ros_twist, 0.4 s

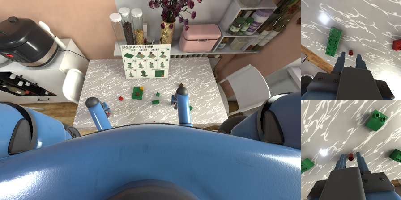R 395 -228 19, 0 0 -100, -17 -99 0, 36. L 324 350 51, 0 0 -100, 57 -82 0, 36. Base. Camera 88 -2 857, 38 -1 -92, -3 -100 0

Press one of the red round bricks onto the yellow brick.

right_twist: {linear: {x: 0.000, y: 0.000, z: 0.001}, angular: {x: 0.00, y: 0.00, z: 0.00}}
right_gripper: {position: 0.000}
left_twist: {linear: {x: 0.000, y: 0.000, z: 0.000}, angular: {x: 0.00, y: 0.00, z: 0.00}}
left_gripper: {position: 0.036}
cmd_vel: {linear: {x: 0.000, y: 0.000}, angular: {z: 0.000}}
